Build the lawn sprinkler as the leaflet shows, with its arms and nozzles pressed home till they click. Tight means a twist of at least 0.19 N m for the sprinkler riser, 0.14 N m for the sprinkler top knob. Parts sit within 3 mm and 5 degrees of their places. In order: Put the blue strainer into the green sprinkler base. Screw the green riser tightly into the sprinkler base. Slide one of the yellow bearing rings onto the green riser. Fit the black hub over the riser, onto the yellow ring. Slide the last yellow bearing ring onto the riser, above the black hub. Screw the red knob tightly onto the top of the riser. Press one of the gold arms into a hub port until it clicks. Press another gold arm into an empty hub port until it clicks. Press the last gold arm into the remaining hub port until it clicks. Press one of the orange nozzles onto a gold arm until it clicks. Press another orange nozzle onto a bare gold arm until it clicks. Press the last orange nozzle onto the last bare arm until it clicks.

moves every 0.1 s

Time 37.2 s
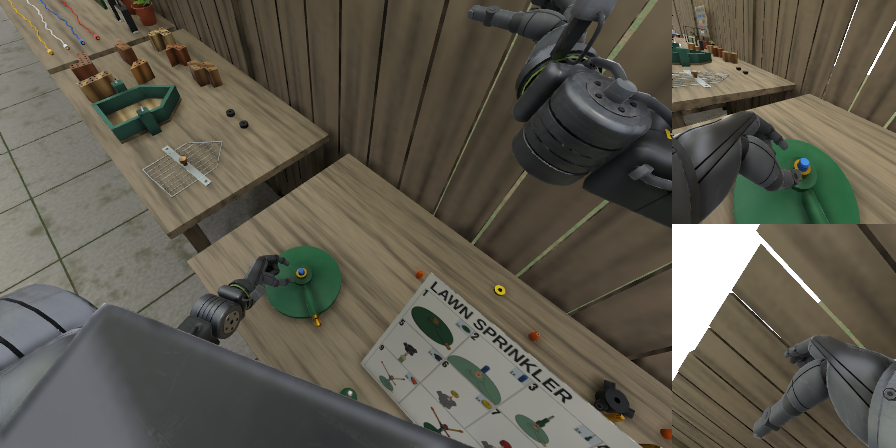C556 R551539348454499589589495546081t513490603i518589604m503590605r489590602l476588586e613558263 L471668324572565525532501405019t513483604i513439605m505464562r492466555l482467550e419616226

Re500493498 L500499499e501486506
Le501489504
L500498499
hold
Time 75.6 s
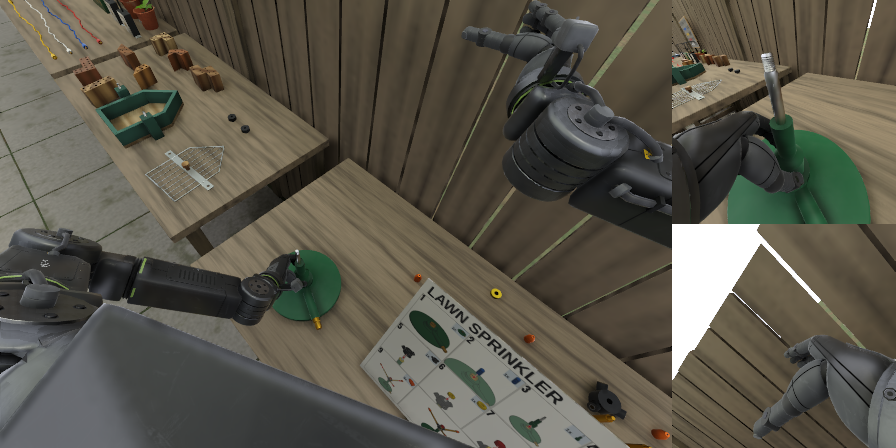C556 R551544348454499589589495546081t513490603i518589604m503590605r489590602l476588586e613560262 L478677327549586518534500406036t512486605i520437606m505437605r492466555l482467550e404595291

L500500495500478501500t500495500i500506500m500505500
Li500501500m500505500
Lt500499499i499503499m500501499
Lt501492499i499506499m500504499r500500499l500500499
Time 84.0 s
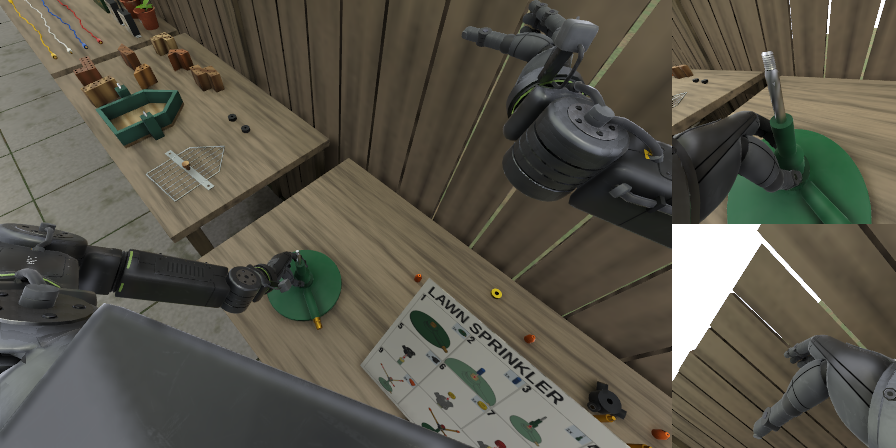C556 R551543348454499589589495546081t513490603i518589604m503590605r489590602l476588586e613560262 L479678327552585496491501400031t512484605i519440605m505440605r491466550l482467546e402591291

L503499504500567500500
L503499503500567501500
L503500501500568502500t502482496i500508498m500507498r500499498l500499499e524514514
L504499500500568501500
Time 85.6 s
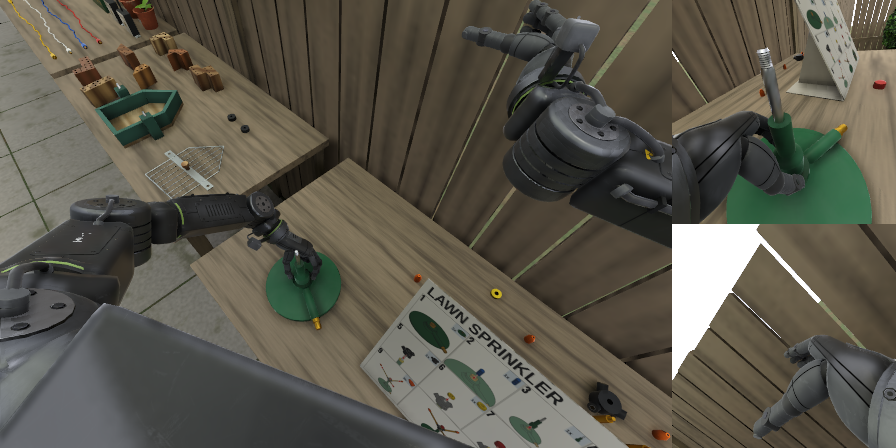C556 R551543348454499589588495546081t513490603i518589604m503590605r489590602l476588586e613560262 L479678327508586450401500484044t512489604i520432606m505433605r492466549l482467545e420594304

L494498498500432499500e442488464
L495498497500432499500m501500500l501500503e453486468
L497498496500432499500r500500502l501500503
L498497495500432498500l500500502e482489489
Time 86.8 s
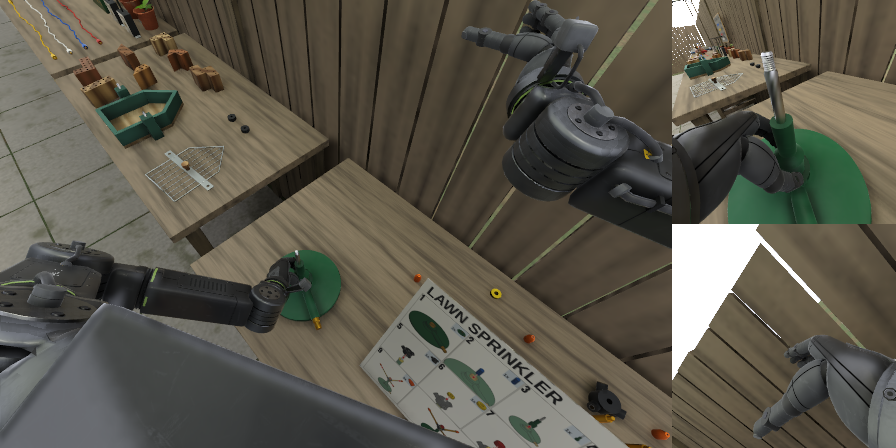C556 R551544348454499589589495546081t513490603i518589604m503590605r489590602l476588586e613560262 L478678326546586523545500411035t513486605i520439606m505438605r492466556l482467550e406599288

Lt501486498i499507498m500506498r500500497l500500498
Lt501483497i499509498m500508498l501500498
L499499498500502500500t501485497
L499499499500509500500t501484496i498511497m500509497r500500498l501500498
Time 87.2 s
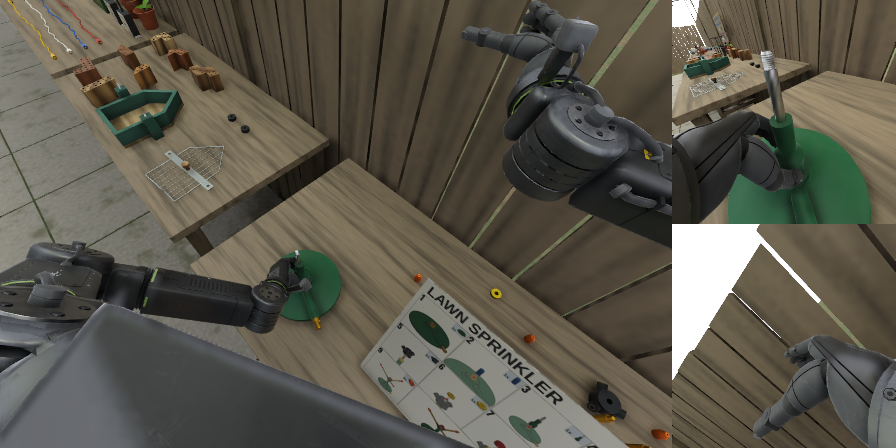C556 R551544348454499589589495546081t513490603i518589604m503590605r489590602l476588586e613560262 L478678326546586523544500410031t513483604i521439606m505438605r492466553l483467548e407599288

L499499502500528500500r500500498
L500499503501547500500r500500498l500500498
L500499504501560499500i499510498r500500498l500500498
L501498504500566499500
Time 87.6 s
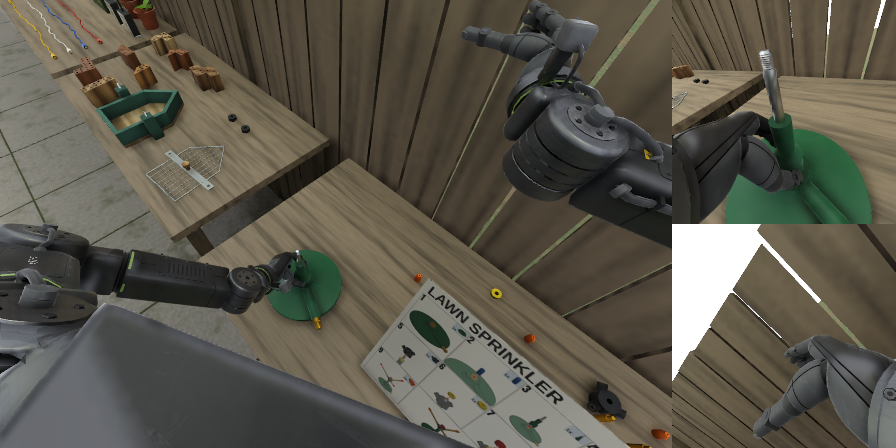C556 R551543348454499589589495546081t513490603i518589604m503590605r489590602l476588586e613560262 L479678327552585496491501400031t513484604i520441605m505440604r492466551l482467546e402592291

L502498504500568500500m500508498r500500498l500500498
L502499503500568501500
L502499502500568502500e523515513
L502499501500568501500i499507499m500506499r499499499l500499499
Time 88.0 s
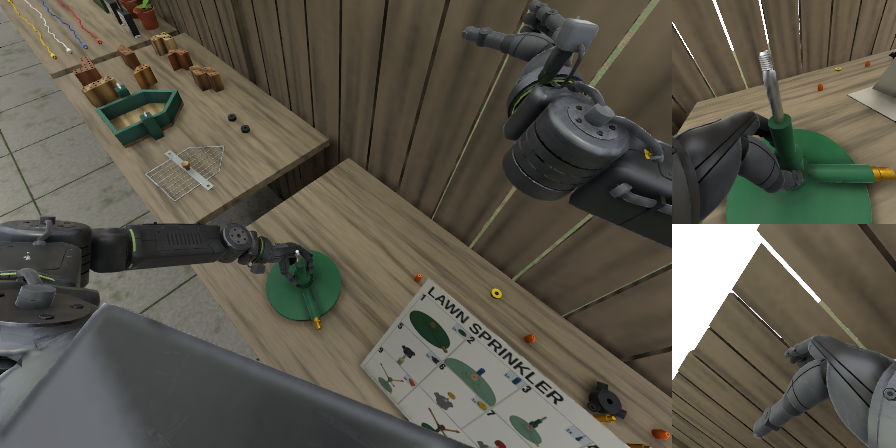C556 R551543348454499589589495546081t513490603i518589604m503590605r489590602l476588586e613560262 L479678327532586460421500439031t513484604i520441605m506440605r492466549l482467544e404591293

L503499501500568500500
L504499500500567500500e566512538
L505499499500567500500e576508538
L505498499500561501500i499509498m499508498r500499499l500499499e576502533
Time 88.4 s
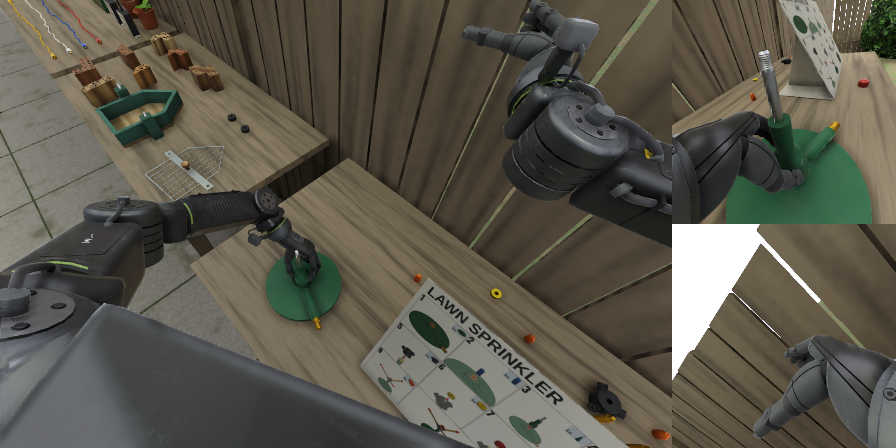C556 R551543348454499589589495546081t513490603i518589604m503590605r489590602l476588586e613560262 L479678327493586449401501514031t513483604i520440606m506439605r491466548l482466543e423596305

L503498499500541501500e554500521
hold
hold
L500498499501502500500
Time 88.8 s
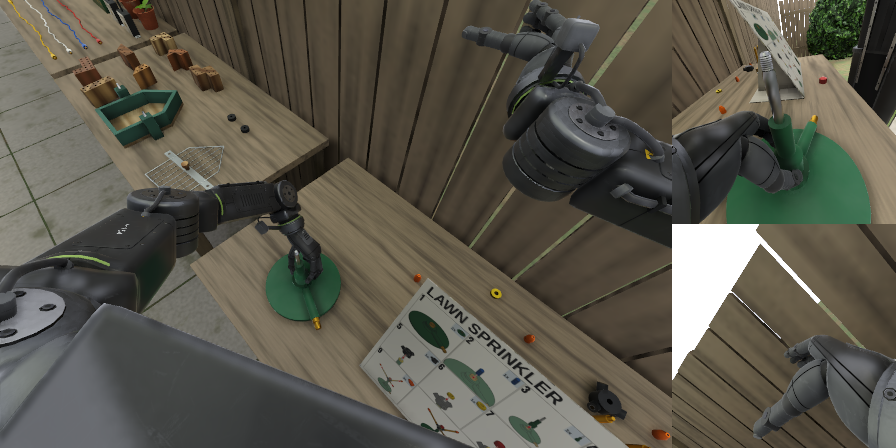C556 R551543348454499589589495546081t513490603i518589604m503590605r489590602l476588586e613560262 L479678327480586452408500539031t513483604i520441606m505439605r491465547l482465543e435596310

hold
hold
hold
L500499500t500489498i499506498m500505498
Lt500497500i500501500m500501500
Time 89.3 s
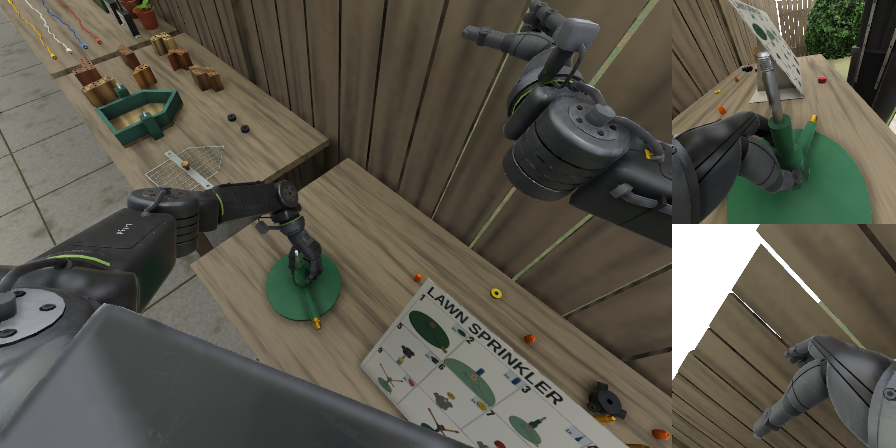C556 R551543348454499589589495546081t513490603i518589604m503590605r489590602l476588586e613560262 L479678327480586453408500540031t513484604i520440606m505439605r491465547l482465543e436596310

L500500500500499500500t500501500i500499500m500499500e504498503
L500500500500493500500t500501500i500499500m500499500e496496502
L498500499500474501500t500502500i500498500m500498500
L496500499500454500500t500502500i500498500m500497500
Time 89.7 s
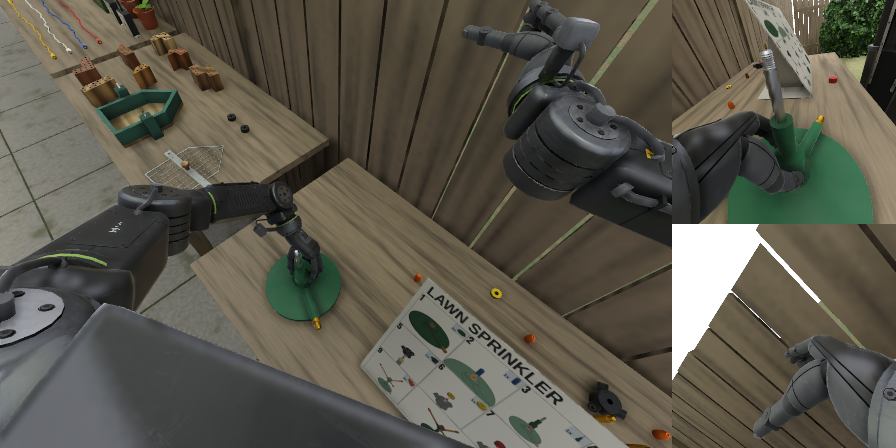C556 R551543348454499589589495546081t513490603i518589604m503590605r489590602l476588586e612560262 L479678327487586450403500524036t513486604i520438606m505437605r491465547l482465543e432595310

L494499498500440500500t500505500i500493500m500495500r500500501l500500501
L493498498500434499500l500501504
L493498498500432499500t500503500m500497500r500501505
L494498497500432499500t499500500r500501504l500501502
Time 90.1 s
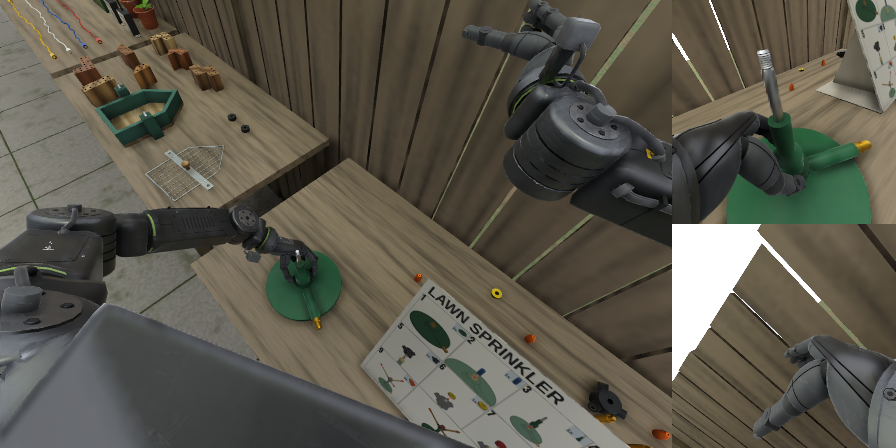C556 R551543348454499589588495546081t513490603i518589604m503590605r489590602l476588586e613560262 L479678327526586456414500449046t513490604i520432606m505433605r492466550l482466546e410592299

L496498496500432499500t500499500i499500500l501501503
L498498495500433499500r500500502e479488487
L499498494500433498500l501501502e491499490
L497500493500432500500t500497500i500503500m500503500r500500503l500500502
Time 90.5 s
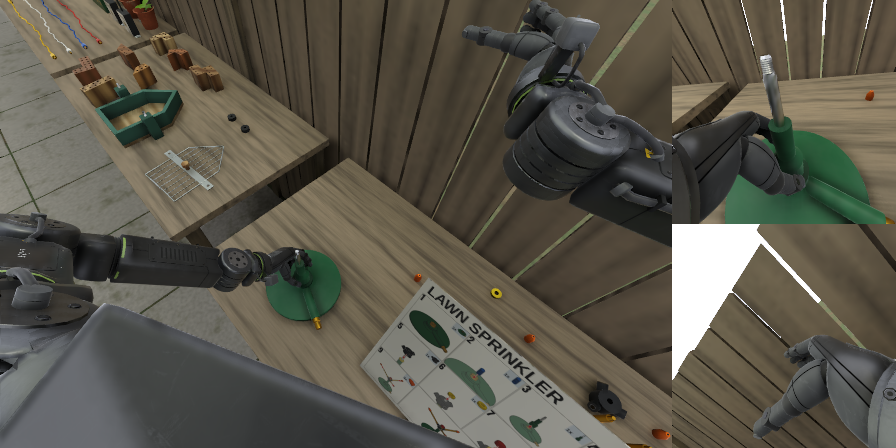C556 R551543348454499589589495546081t513490603i518589604m503590605r489590602l476588586e613560262 L479677327551585488477500403045t513489604i520432606m505432605r492466553l482467548e400588293

L497501492500432501500t500495500i500505500m500505500
L498500491500436501500t500495500m500505500
L499500492500455501500t500495500i500506500m500505500
L500500495500475500500t500499500i500506500m500505500
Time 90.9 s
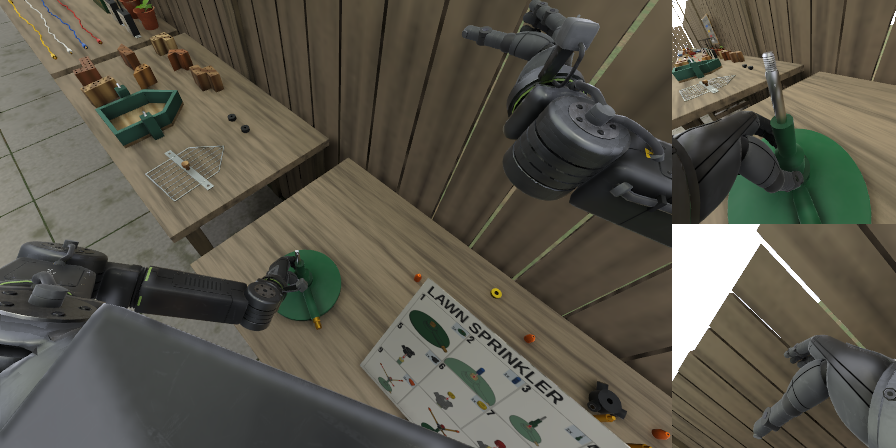C556 R551543348454499589589495546081t513490603i518589604m503590605r489590602l476588586e613560262 L478677327547585522542500409034t513485605i520438606m505438605r492466555l482467550e405598288

L500500498500491500500t500502500i500507500m500505500
L500500499500498500500t500496499i500503499m500502499
L500500498t501486497i499506498m500504498r500500498l500500499
L501500498500503500500t502479495i499510497m500508497l501500498
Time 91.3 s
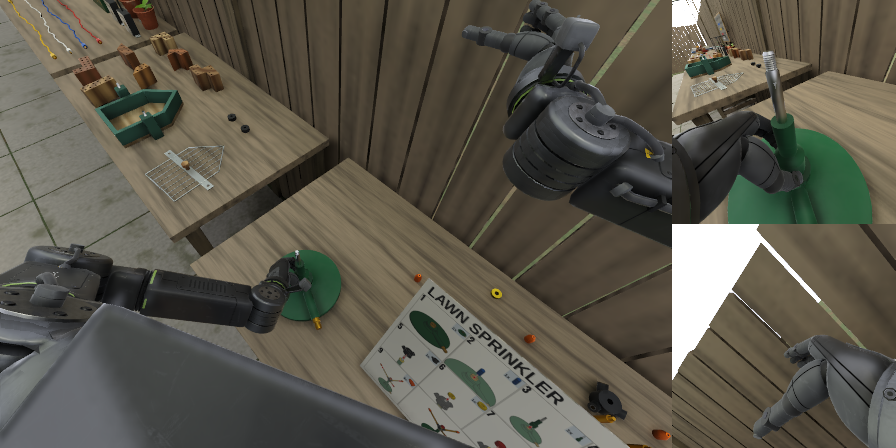C556 R551543348454499589589495546081t513490603i518589604m503590605r489590602l476588586e613560262 L478678326546586523545500411032t513484604i520439605m505439605r492466554l482467549e406600287

L500499500500521500500t502479495i499511497m500509497r500500498
L500499503500542500500i499513497m500511497r500500498l501499498
L500499504501558500500r500500498l501500498
L501499504501563500500r500500498l500500498
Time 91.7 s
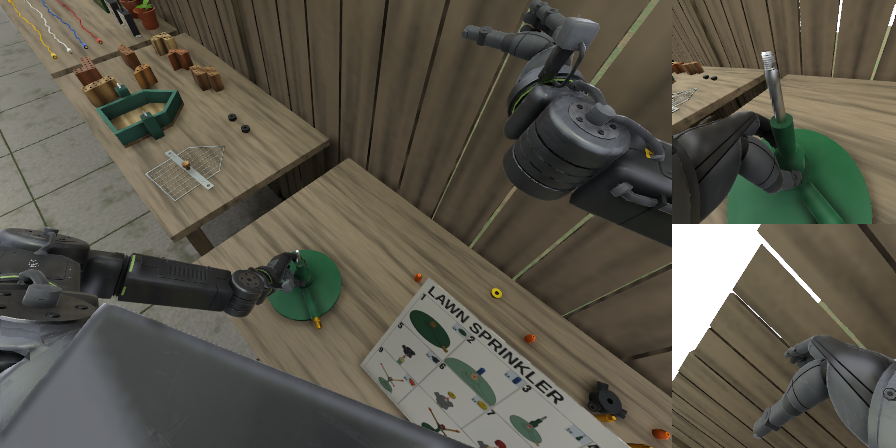C556 R551543348454499589589495546081t513490603i518589604m503590605r489590602l476588586e613560262 L479678327552585500498501400031t512484604i520440605m505440605r492466552l483467547e402593290

L502499503500564500500r500500498l500500498
L503499503500564501500
L503499502500564501500t502479495i498511497m500509497r500500498l500500498
L503499501500564501500e530515518
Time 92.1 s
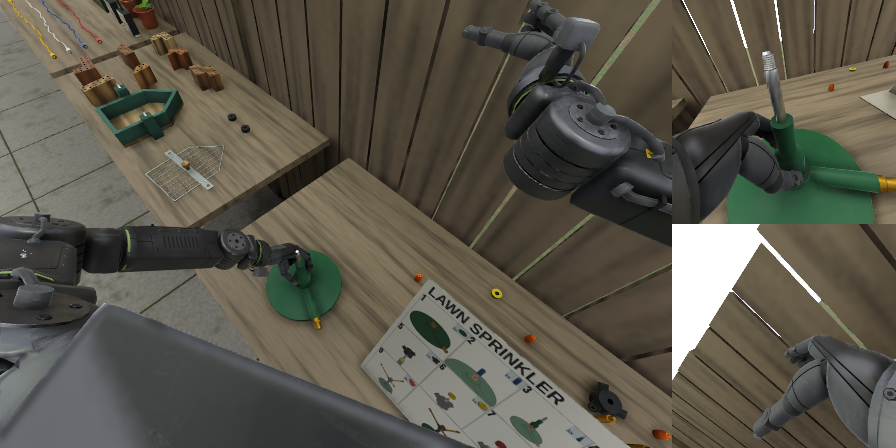C556 R551543348454499589589495546081t513490603i518589604m503590605r489590602l476588586e613560262 L479678327536586464429500430031t512484604i520441605m505441605r492466550l482467545e402590293

L504499500500564500500
L505499499500563500500r500499498l500499499
L505499499500557500500
L504498498500550500500
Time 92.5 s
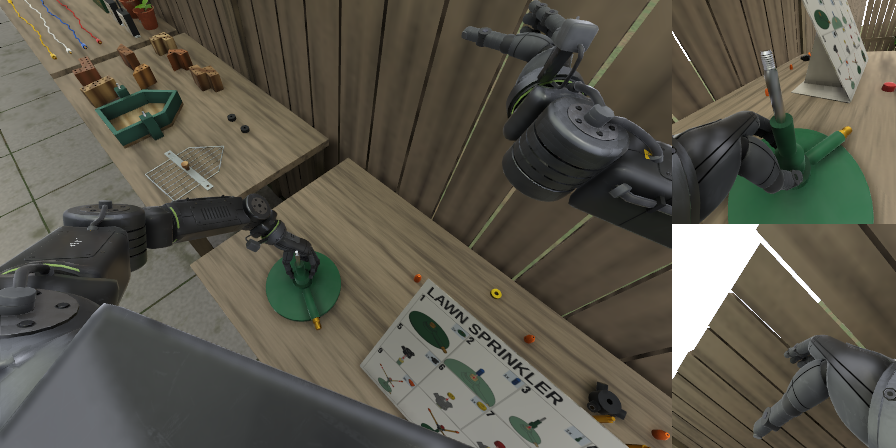C556 R551544348454499589589495546081t513490603i518589604m503590605r489590602l476588586e613560262 L479678327503586449400501495031t513484604i520440605m505441605r492465548l482466543e418595302

L503498497500546501500e556504525
L503498497500542501500
L502498497500529501500e540498516
hold
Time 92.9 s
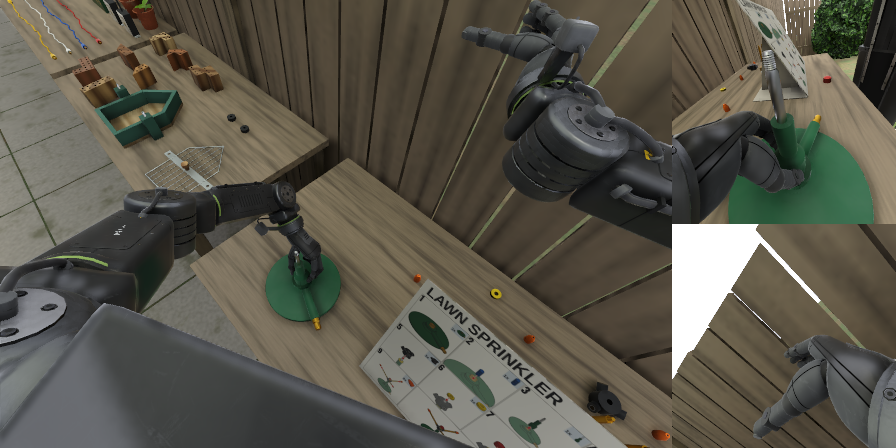C556 R551544347454499589589495546081t513490603i518589604m503590605r489590602l476588586e612560261 L479678327481586453407500538031t515484604i519440605m505441604r492465548l482466543e434596309

hold
Lt498479494m500508498r500499499l500499499
L499498498500501500500
hold
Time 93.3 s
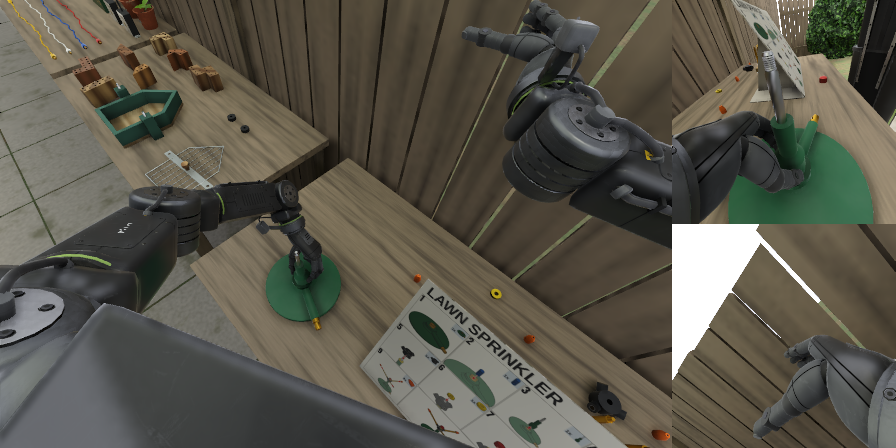C556 R551544347454499589589495546081t513490603i518589604m503590605r489590602l476588586e613560261 L479678327480586453408500540031t514483604i519440605m504441605r492464547l482465543e436596310

L499499498
Lt497480495
hold
Lt497485496i500509498m501506498
Lt499495499i500503499m500502499
Lt500501500i500499500m500499500
L499499497500498500500t500501500i500499500m500499500
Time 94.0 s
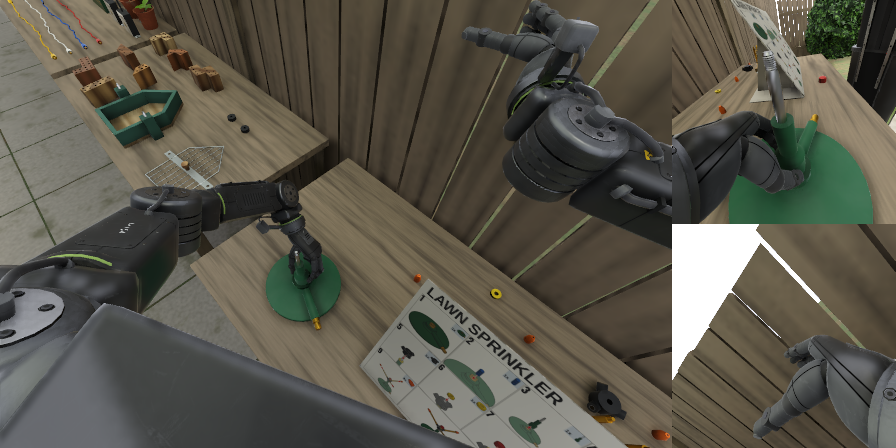C556 R551544347454499589589495546081t513490603i518589604m503590605r489590602l476588586e613560261 L479678327480586453408500540033t514485604i519438605m504439605r492464547l482465542e436596310

L499499497500493500500t500502500i500499500m500498500
L498500498500479500500t500502500i500498500m500498500
L497500499500464500500t499495500i500501500m501501500r500502509l501502508
L495499500500453500500t500486498i500506499m501505499r500502507l501502506e445496479
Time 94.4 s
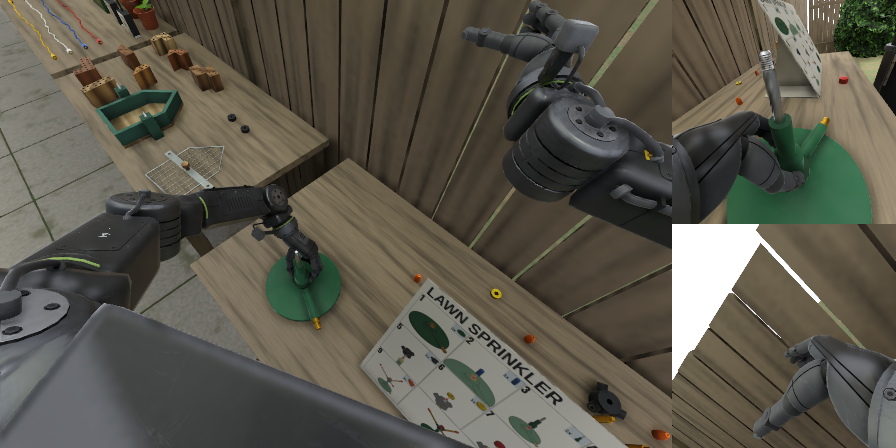C556 R551544348454499589589495546081t513490603i518589604m503590605r489590602l476588586e613560262 L479678327492586449401500514035t513485604i519437605m504438605r492466551l482466546e429596308

L495498499500451500500t501478495i500510498m501509498r500500503l500501503e445493477
L497498499500463499500t502476493i499511497m500512496r500500498l500500498e462494482
L499498500500479499500i499511498
Lt506479494i498512497m499516494r500500498l501499498
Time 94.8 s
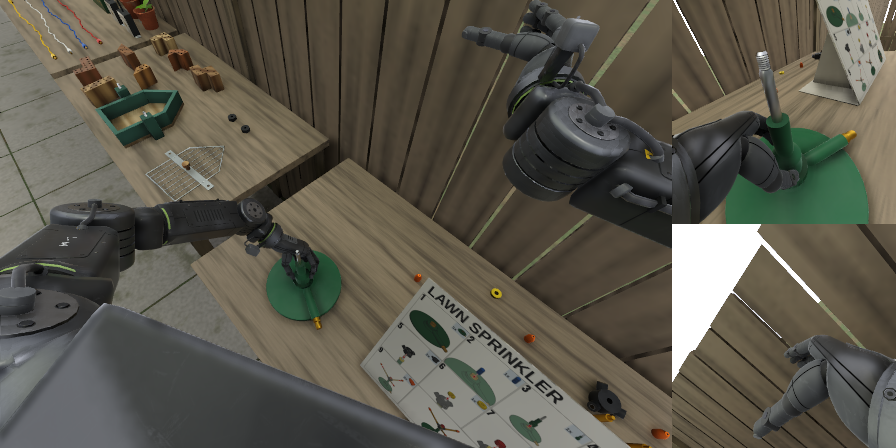C556 R551543348454499589589495546081t513490603i518589604m503590605r489590602l476588586e613560262 L479678327512586450403500476030t510481604i520439605m505437605r492466551l482467546e415594302

L501499501500498500500t507479494r500500498l500499498
L501499501500499500500t507478494m499515495r500500498
hold
L501498500500506499500r499499498l500499498
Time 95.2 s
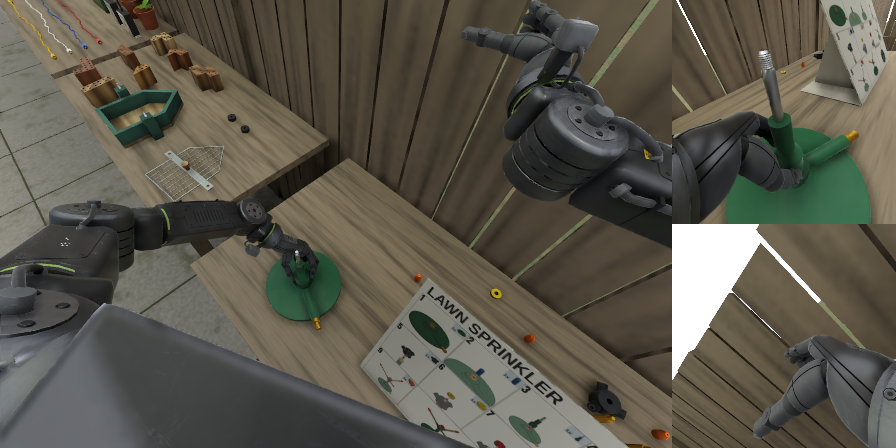C556 R551544348454499589589495546081t513490603i518589604m503590605r489590602l476588586e613560262 L479678327512586450403500476030t513482604i520440605m505439605r492466549l482466544e415594302

L501498500500516499500
L502498500500528500500
L503498499500536501500t502480495i499509498m500511497r500499499
L504498498500541501500t500484496i499507499m500508498
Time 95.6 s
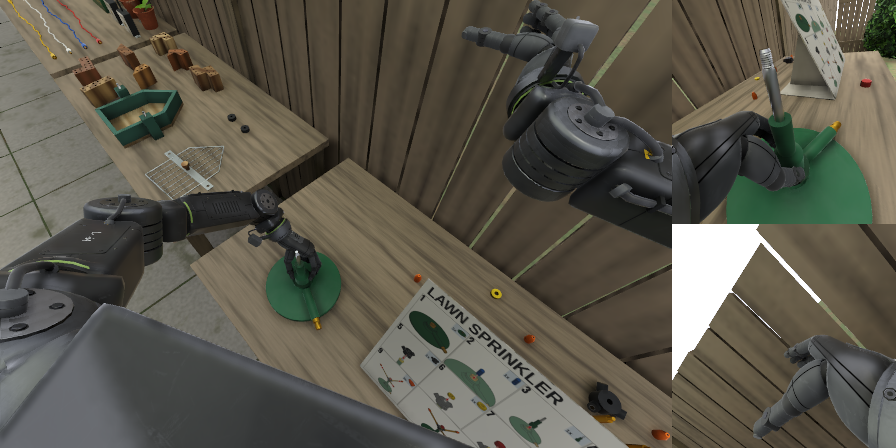C556 R551544348454499589589495546081t513490603i518589604m503590605r489590602l476588586e613560262 L479678327496586449400500509030t517482605i519440605m504440604r491465547l482465543e423595305

L503497498500540501500r500499499
L502497498500529500500t497481495i500508499m501508498
L501497499t496479494i500510498m501509497
Lt495476493i500511498m501511497
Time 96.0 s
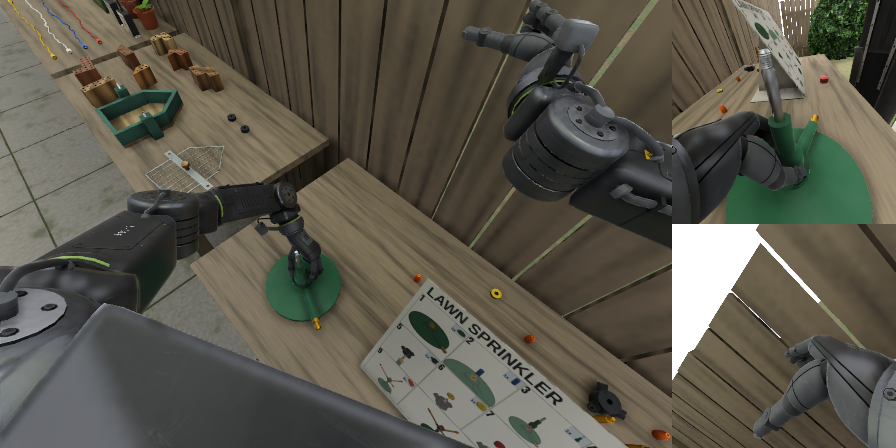C556 R551544348454499589589495546081t513490603i518589604m503590605r489590602l476588586e612560262 L479678327481586452408501539030t519482605i520439605m504440604r492464547l482465543e435597310

L500497499500502501500i499511497
Lt494477493
hold
Lt495482495i499508498m501508497
Lt498494499i500503500m500503500
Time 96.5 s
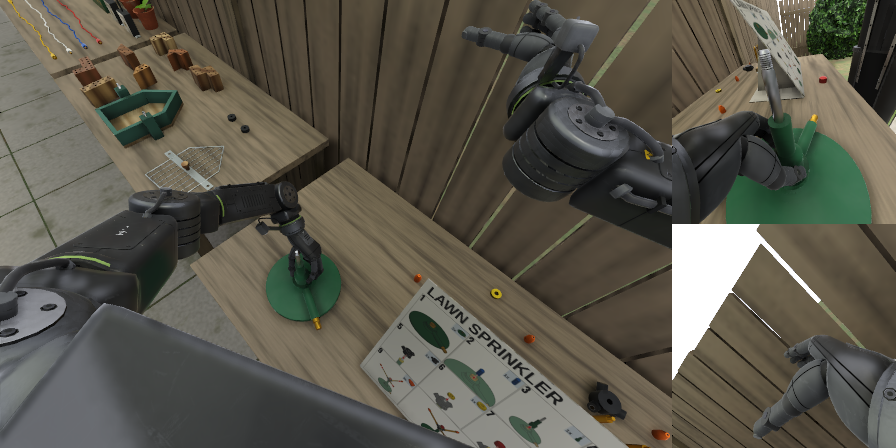C556 R551544348454499589589495546081t513490603i518589604m503590605r489590602l476588586e613560262 L479678327480586453408500539030t519482605i519439605m504440604r492464547l482465543e436597310

L501497500500502500500t500501500i500499500m500499500
L502491503t500501500i500499500m500499500e505492508
L504484507t500501500i500498500m500498500e504487511
L506474512t500501500i500498500m500498500e501480514
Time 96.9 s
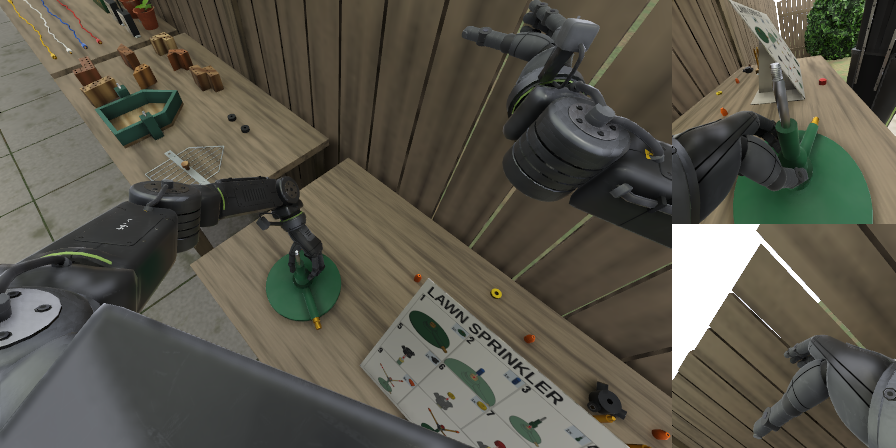C556 R551543348454499589589495546081t513490603i518589604m503590605r489590602l476588586e613560262 L480675329479586453409500541035t519485605i520437605m504438605r492464547l482465543e437594312

L507466514500499500500t499505499i500495500m500494500r500501501l500501501e497476514
L505454512t497510500i500490500m501490501r500502503e486471513
L503443507t495508500i500492500r500501505l500502504e477464512
L501435502m501495500e473458511
